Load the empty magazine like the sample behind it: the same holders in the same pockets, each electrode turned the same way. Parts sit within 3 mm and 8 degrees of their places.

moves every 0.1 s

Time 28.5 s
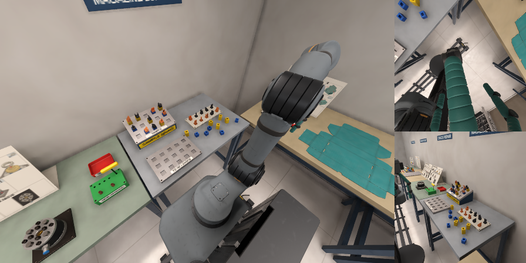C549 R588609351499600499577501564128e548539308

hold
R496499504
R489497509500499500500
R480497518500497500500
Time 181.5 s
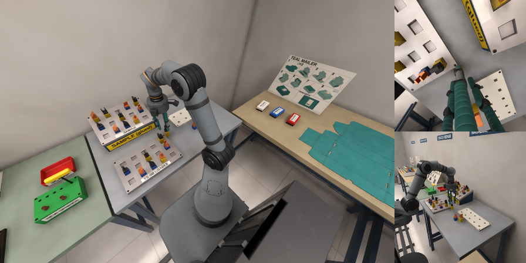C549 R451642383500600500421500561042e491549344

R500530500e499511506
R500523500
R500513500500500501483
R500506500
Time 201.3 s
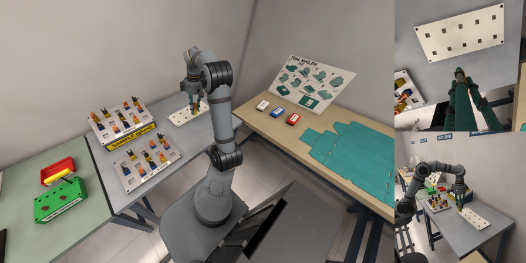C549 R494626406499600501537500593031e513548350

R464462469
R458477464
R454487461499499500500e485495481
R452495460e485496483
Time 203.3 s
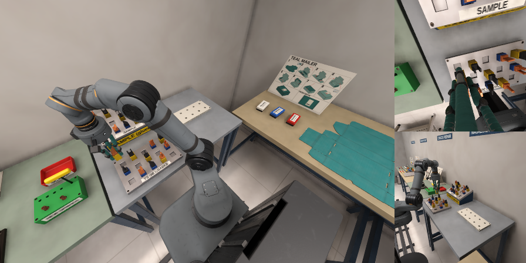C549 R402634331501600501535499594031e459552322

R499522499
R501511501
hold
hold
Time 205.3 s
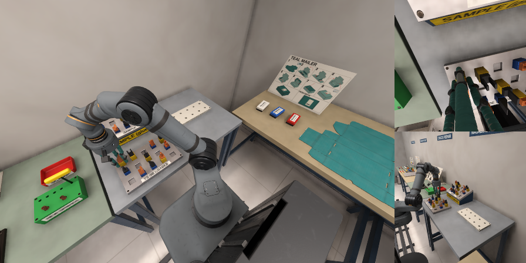C549 R402650332500600500534500594035e457557324

hold
hold
R500495499
R500485499
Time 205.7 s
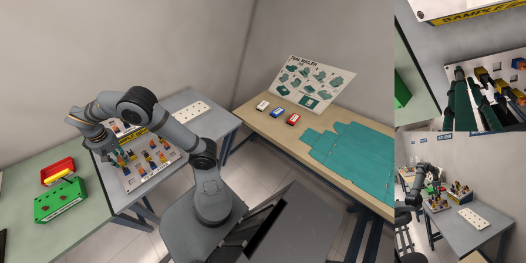C549 R402648331500600500534500594039e457556323

R500476500
R501468500
R501462499
R501455499
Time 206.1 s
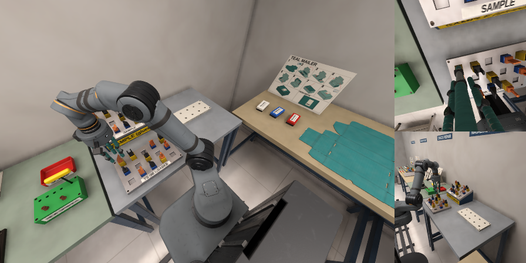C549 R402633331500600500534500594039e459552323

R504450497500500499506
R509447494
R516452490501500500540
R522465487501500500538
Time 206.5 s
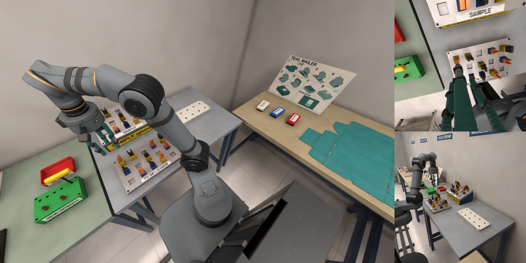C549 R407611328499600500534500594054e464546320

R528480483500500499540
R533493480500500498540
R530501481500500499533
R523504485
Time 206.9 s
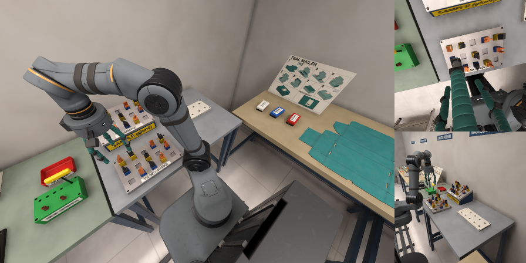C549 R419609320499600501534500594089e477541317

R514504492
R505503497
hold
hold
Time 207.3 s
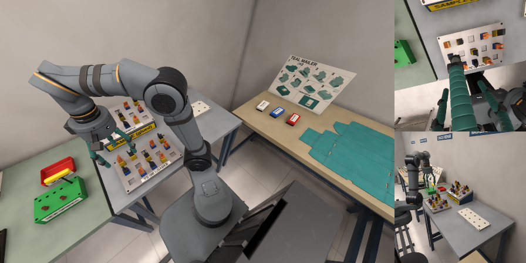C549 R422610319500600500534500594100e481541316

hold
hold
hold
hold
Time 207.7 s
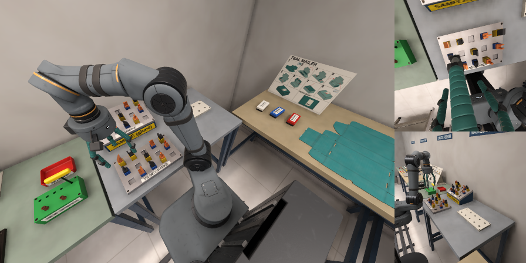C549 R422610319500600500534500594100e481541316

hold
hold
hold
hold
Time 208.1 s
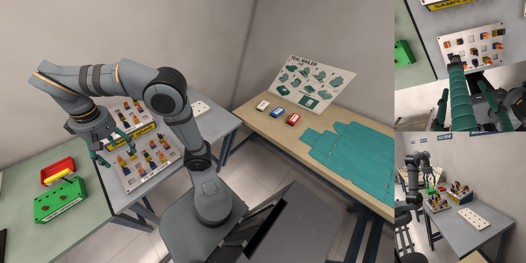C549 R422610319500600500534500594100e481541316

done
